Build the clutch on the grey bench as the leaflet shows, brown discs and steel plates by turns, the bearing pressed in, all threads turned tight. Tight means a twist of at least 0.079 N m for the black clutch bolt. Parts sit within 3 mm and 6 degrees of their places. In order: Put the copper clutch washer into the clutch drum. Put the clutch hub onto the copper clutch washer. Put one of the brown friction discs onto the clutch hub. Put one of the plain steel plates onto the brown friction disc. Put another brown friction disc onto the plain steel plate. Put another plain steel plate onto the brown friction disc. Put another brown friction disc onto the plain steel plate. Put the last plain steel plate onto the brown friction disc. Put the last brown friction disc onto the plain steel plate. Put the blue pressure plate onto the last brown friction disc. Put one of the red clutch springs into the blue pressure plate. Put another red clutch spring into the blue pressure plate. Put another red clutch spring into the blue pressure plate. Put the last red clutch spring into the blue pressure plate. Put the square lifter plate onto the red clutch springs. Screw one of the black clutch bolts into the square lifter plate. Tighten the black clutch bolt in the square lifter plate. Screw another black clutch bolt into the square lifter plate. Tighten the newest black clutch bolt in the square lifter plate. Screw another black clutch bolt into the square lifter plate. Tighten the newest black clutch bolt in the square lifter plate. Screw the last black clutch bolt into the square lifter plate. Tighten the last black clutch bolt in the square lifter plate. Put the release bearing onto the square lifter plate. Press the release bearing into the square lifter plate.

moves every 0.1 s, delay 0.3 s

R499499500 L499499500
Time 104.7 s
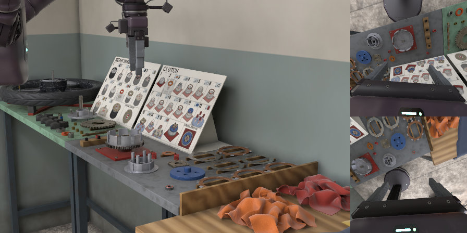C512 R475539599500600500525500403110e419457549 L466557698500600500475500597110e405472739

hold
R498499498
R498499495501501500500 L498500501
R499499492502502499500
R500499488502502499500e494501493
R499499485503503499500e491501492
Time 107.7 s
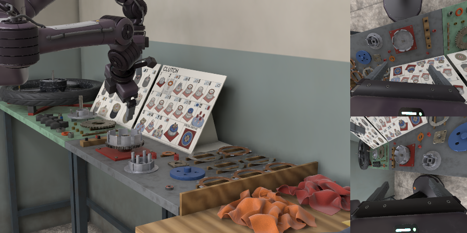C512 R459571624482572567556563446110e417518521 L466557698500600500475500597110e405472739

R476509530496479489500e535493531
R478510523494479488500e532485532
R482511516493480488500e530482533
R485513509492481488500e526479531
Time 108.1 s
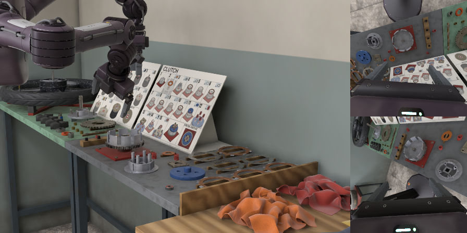C512 R449574641472577557579552467110e434520533 L466557698500600500475500597110e405472739

R489513503491482488500e520476532
R494512498491483488500e516475530
R498511494491485488500e512474527
R501511491490487488500e510474526
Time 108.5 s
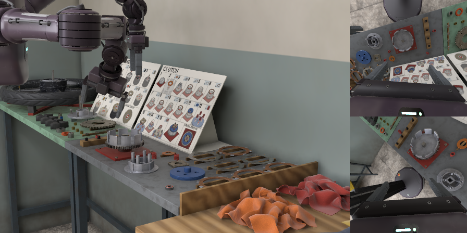C512 R441580647472588538594534489110e447512546 L466557698500600500475500597110e405472739

R504509489490488489500e507475526
R506507488491489490500e504477522
R508506488492491491500e502480518
R508504488493493492500e501483515
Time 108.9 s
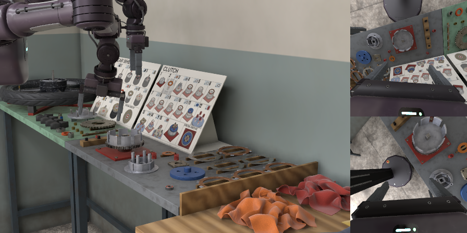C512 R442586645483597519598516508110e452501558 L466557698500600500475500597110e405472739

R508502489494494493500e500485514
R507501490494495494500e500487512
R505501492496496496500e499491510
R503500495497497497500
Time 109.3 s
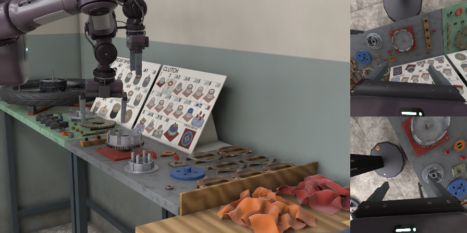C512 R446588639494600506598505520110e453491566 L466557698500600500475500597110e405472739

R501500497
hold
hold
R499499500
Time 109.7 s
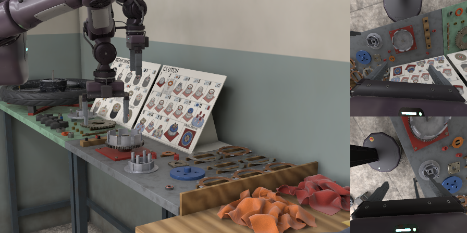C512 R448589636500600500597500525110e453487570 L466557698500600500475500597110e405472739

hold
hold
R498498500
hold
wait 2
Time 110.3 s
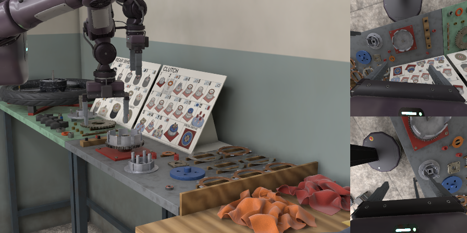C512 R448589636500600500597500525110e453487570 L466557698500600500475500597110e405472739

B503498503
B510493510
B519486519
B528480527
B535475534
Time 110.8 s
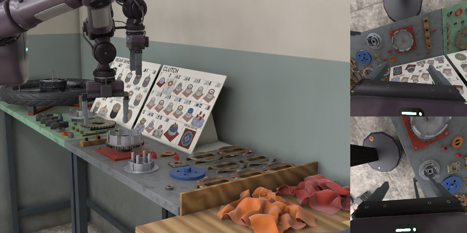C512 R448588636500600500597500525110e454487570 L466557698500600500475500597110e405472739

B540471539
B543469542
B545469544
B545469544
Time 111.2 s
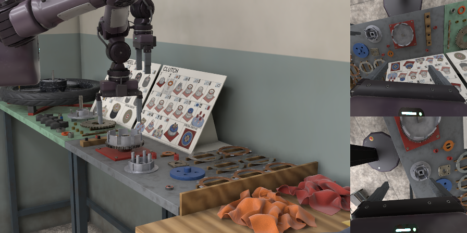C512 R461588639500600500594500533110e472487574 L474557702500600500467500595110e411472737

B543471542
B539473538
B533477532
B525482525
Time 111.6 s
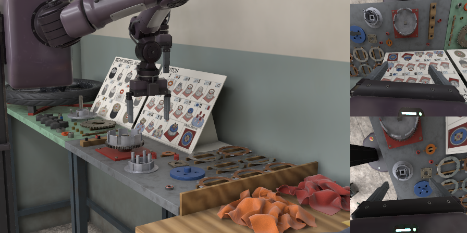C512 R483588645500600500589500545110e502487582 L488557710500600500455500589110e419472736

B517487517
B508493509
hold
hold
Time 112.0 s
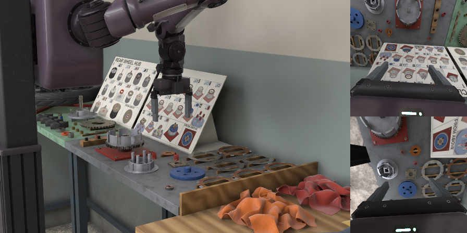C512 R500589653499600500584501554110e525487591 L498557717499600500446500584110e426472737

hold
hold
hold
hold
